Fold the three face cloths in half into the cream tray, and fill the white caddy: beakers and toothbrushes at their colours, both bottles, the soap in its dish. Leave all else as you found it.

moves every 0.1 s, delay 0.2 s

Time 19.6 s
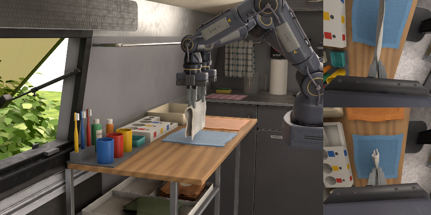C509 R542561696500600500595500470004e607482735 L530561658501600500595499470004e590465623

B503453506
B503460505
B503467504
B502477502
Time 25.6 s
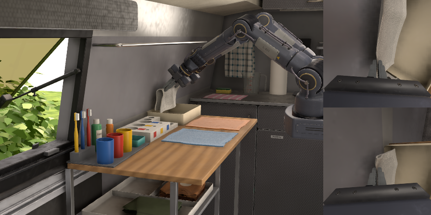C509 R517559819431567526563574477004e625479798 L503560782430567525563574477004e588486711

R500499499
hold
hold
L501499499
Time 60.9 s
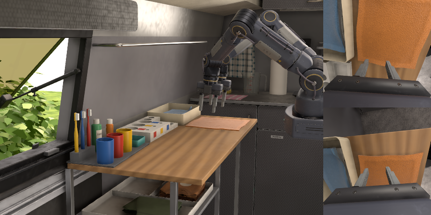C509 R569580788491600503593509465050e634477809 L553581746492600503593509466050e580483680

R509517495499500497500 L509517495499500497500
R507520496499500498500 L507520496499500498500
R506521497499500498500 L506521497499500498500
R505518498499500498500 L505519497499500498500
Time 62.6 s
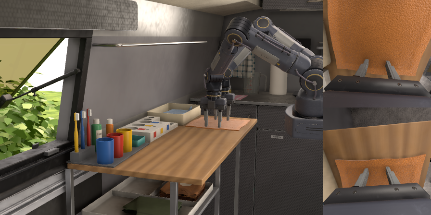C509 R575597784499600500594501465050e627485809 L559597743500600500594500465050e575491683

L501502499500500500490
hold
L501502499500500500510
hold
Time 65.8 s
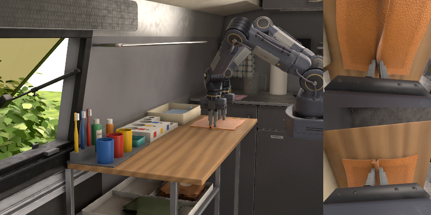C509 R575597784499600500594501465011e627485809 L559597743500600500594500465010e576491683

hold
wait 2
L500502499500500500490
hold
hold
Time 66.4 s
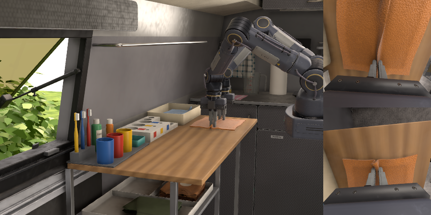C509 R575597784499600500594501465009e627485809 L559597743500600501594500465004e575491682

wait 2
R501498500500499499500 L501498499
R501493500 L501494499
R501489500 L501489499499500500500
R501486500 L501485499
R501483501 L501483499
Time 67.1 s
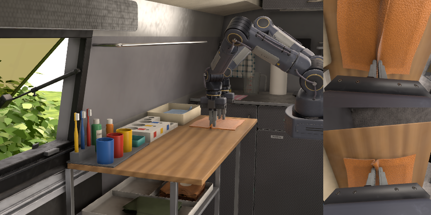C509 R575596784500600500594500466009e627484809 L559596743500600501594500465004e576490682

R501482501 L502483499
R501480501 L501480499500500501500
R501478501500500502500 L501477500500500502500
R501473502501500503500 L501473501501500503500e508489493
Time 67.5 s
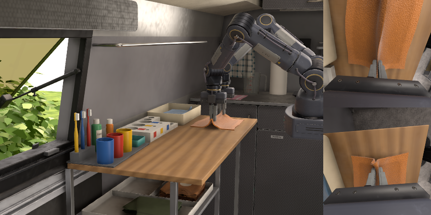C509 R575589785500600500594500466009e630481809 L559589743500600500594500465004e578486680

R502471503501500502500 L501471502
R501469502501500502500 L501469502501500502500
R501468503501500503500 L501468503501500503500
R502470503501500503500 L502470502500500503500
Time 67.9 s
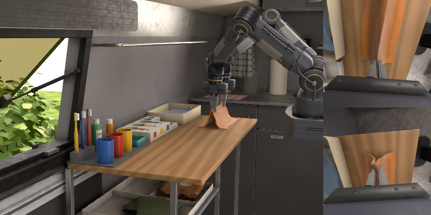C509 R575578786497600501594503466009e637475809 L559578743497600501594503465004e582481677

R502472503501500502500 L501471502500500503500
R501476502501500502500 L501476502501500503500
R500481501501500502500 L501482502
R500489501501500502500 L501490501501500502500
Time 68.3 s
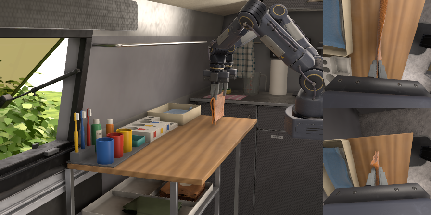C509 R575565787493600502594507466009e645469808 L560565744493600502594508466004e587475675

hold
L500500499500500500500
hold
hold
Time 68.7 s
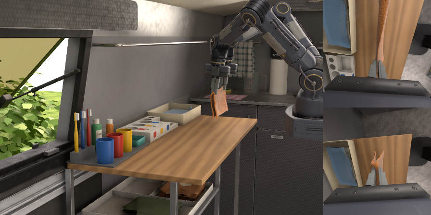C509 R575560787490599503593510466009e647467808 L560560745490599504593511466004e590472674

hold
hold
hold
hold
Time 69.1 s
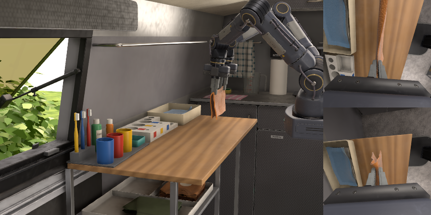C509 R575560787490599503593510466009e647467808 L559560745491600503593510466004e589473674

hold
hold
hold
hold
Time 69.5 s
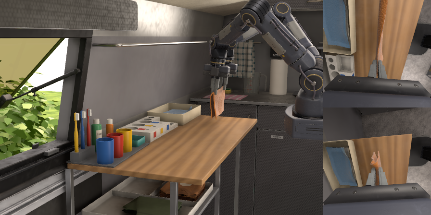C509 R575560787490600503593510466009e647467808 L559560745491600503593510466004e589473674

hold
hold
hold
hold
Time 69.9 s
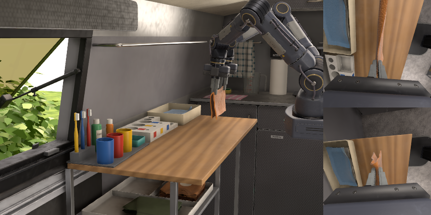C509 R575560787490600503593510466009e647467808 L559560745491600503593510466004e589473674

hold
hold
hold
hold
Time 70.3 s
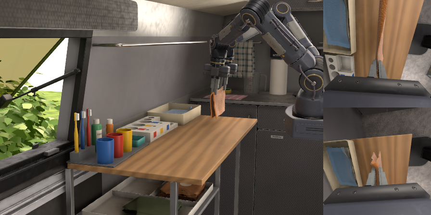C509 R575560787490600503593510466009e647467808 L559560745491600503593510466004e589473674

hold
hold
hold
hold
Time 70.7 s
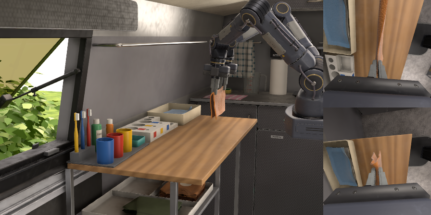C509 R575560787490600503593510466009e647467808 L559560745491600503593510466004e589473674

hold
hold
hold
hold
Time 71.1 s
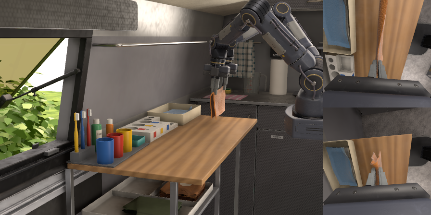C509 R575560787490600503593510466009e647467808 L559560745491600503593510466004e589473674

R498496503502500505500 L497496503502500505500
R494494507504500509500 L493493507504500510500
R492491510505500511500 L492491510504500512500
R490491512505500512500 L490490511504500512500
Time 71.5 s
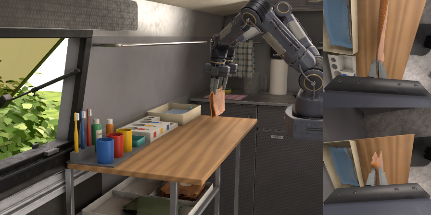C509 R574559788486599505593515466009e648466808 L558559746486599505593515466004e590472674

R489491512504500512500 L489490512504500512500
R487491513504500511500 L487490513505500512500
R486492513504500511500 L485492513505500512500
R484493513505500512500 L483494513504500512500
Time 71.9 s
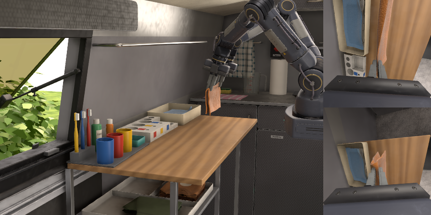C509 R569556794469594511589533468009e653463807 L554556751469594511589533467004e593469676

R480495514505500513500 L479495513504500513500
R476497515505500513500 L476496514505500514500e496503510
R471497515505500513500e487505500 L471497515505500513500
R467497516505500513500e484507499 L467497516505500513500
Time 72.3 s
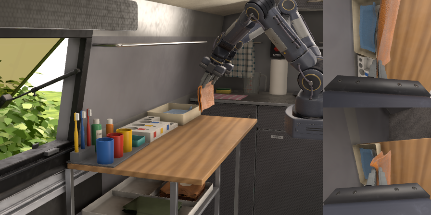C509 R561553800452586517581551470007e654462806 L545553758452586517581551470004e594468680

R465497517505500513500 L465497516505500514500
R466496515505500512500 L466497514505499513500
R467497513504500510500 L467497512504500511500
R468499512503500508500 L468499511503500508500
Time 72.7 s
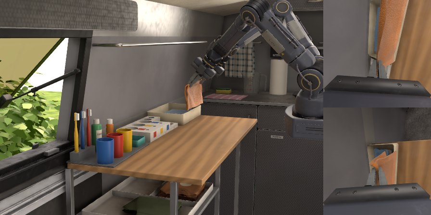C509 R546552807437574523570567475008e648465805 L530552765437574523569567474004e591471685

R468501512502501507500 L467501511502500506500
R469502512502501506500 L467502511502500506500
R469502512502500505500 L469502510502500506500
R471502511502500505500 L471503510502500506500
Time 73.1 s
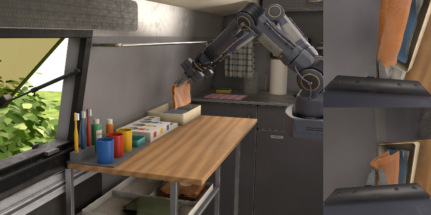C509 R531553812429566526562575477008e639469803 L516553770429566526562575477004e588477691

R475503510503500506500 L474503508502499506500
R479503508503500506500 L478503507502499506500
R482503506 L482503506502500504500
R484504507 L484504505
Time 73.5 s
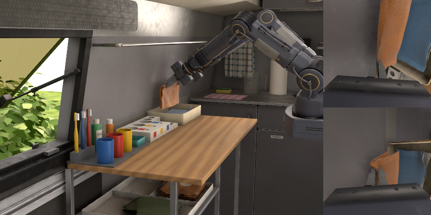C509 R519555817424559528556581480008e630476802 L503554775424559527555581479004e583484697

R487505506 L486505504
R489505504 L488505504
R492505503 L492506502
R495506502 L495506501
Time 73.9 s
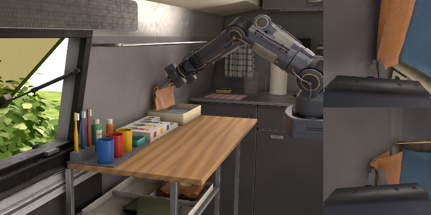C509 R512557820423558528554582480008e625482802 L496557778423557528554582480004e581489701

R501507500500500499500 L500507499499500499500
R505509498499500498500 L505508497499500498500
R508510497499500497500 L508510496499500497500e496505497
R510510496499500497500 L509510496499500497500
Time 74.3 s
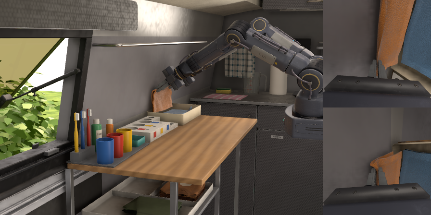C509 R510561820424559528555581480008e622485803 L494560778424558528555581480004e579493702

R511510496499500496500 L510510496498499496500
R512509496498500495500 L511509495498499496500
R512509497498500495500 L512510496498500495500
R512509496498500495500 L511509495498500495500
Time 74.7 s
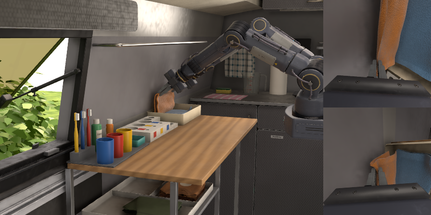C509 R514565819427564527560577479008e623485803 L498565777427563526559577478004e578493701

R512510495499500495500 L511509494498500495500
R512510495499501495500 L512510494498500495500
R513510495498500495500 L512511495498500495500
R514511496498500494500 L513510495498500494500
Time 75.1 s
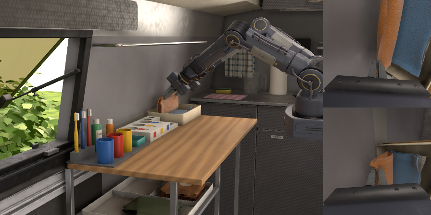C509 R518570817433570525565572477008e624485806 L503569775432569525565572476004e578493700

R513511496498500494500 L514511495498500494500
R514512495498500494500 L513512494498500494500
R514512495498500494500 L513512494498500494500
R513511495498500495500 L513511494498499494500
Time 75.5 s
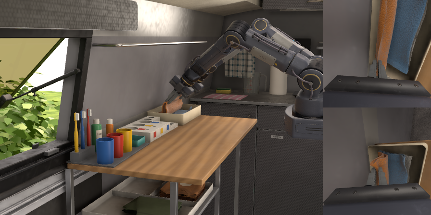C509 R524575815439576523571565474008e625486808 L508575773438575523571566474004e578493699

R512511496498500495500 L512510495498500495500
R512510496499500495500 L512511495498500496500
R512510495499500496500 L511511495498500495500
R511510496499500496500 L511510495498500495500
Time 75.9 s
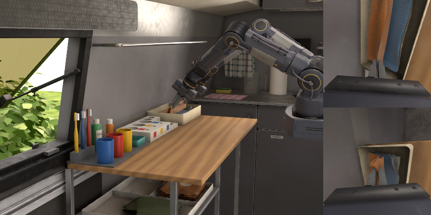C509 R529580814445581520576558472007e625487810 L513580771444581521576559472004e577494698

R511510496498500496500 L511509496498500496500
R511509496498500496500 L510509496498500496500
R510508497499500496500 L510509496498500496500
R509508497499500496500 L509508495499499496500
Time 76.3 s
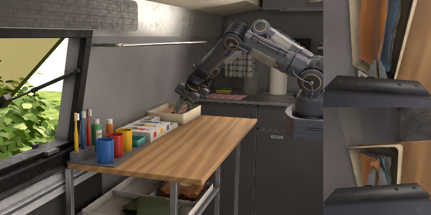C509 R533585812450585518580553471007e625488811 L518584770450584518579554471004e576495697

R508507497499501497500 L508507496499499496500
R507505497499500497500 L507506497498500497500
R505502498500500498500 L505503498
L503500499500500499500
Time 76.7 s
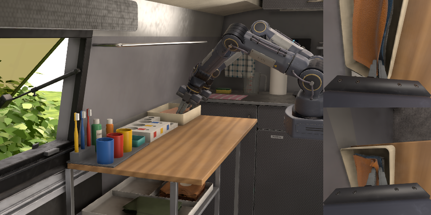C509 R537588810455588517582548470007e625489812 L521588768455588517582548470004e575496697

hold
hold
R499497500500500499513 L500499499499500499516
R498496501499500499500 L499498499499500498500
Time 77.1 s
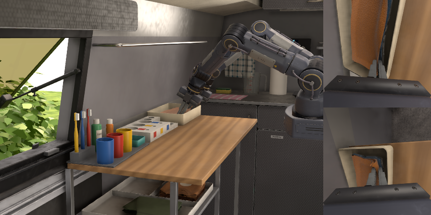C509 R538589810456588516583547470007e625489812 L522589768456588516583547470004e575496697

R499497501499500499500 L499498499499500498500
L500497499
R501498499500500499500 L501497500499500499500
R501497499
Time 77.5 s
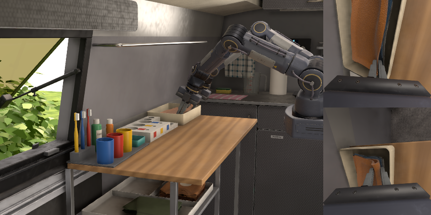C509 R537588811458589516584545469020e625490813 L521588768457589515584545469011e575497697

L501498500500500499500
R501497499500500500500 L501496499
R503493499499500499500 L503493499500500499500
R505489498 L505490498e499499495
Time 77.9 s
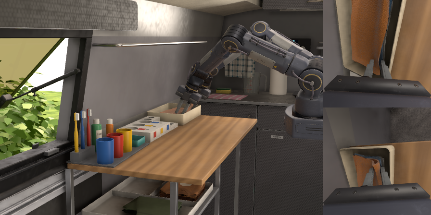C509 R537587811458590515584544469020e625490813 L521588768459590515584544469020e575497697

R507486497500500499500 L507487497499500499503
R508485496500500499504 L508485496499500499505
R509484496500500499500 L509484496
R510484496500500499507 L510484496500500499507
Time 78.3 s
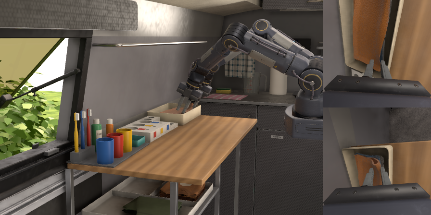C509 R539583810460590515585543469020e627488813 L523583767460591514585542469020e575496695

R509485494 L510485496
R509486494499500499500 L509485495500500499503
R508487495499500499503e507496503 L508487495
R507490497e505497503 L506490496
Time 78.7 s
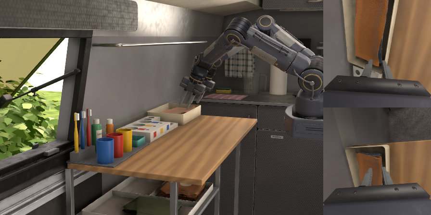C509 R542576808461591515585542469027e631483813 L527576766461591514585541469030e577491692

R504494498e502499501 L503494497
hold
L501500499
hold
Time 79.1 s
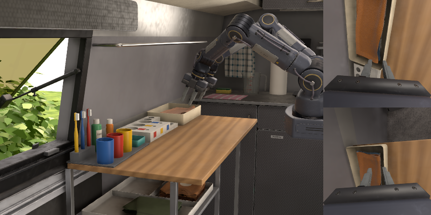C509 R545573807461591514586541468030e634481814 L529573764462591514586541469030e579488690

hold
B500506500
B501517500
B502528500
B502539500
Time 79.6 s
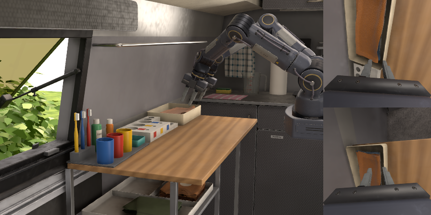C509 R544573806461591514586541468030e634481813 L528573763461591514586541468030e578488689

B502548500
B503556500
B504560500
B504564500
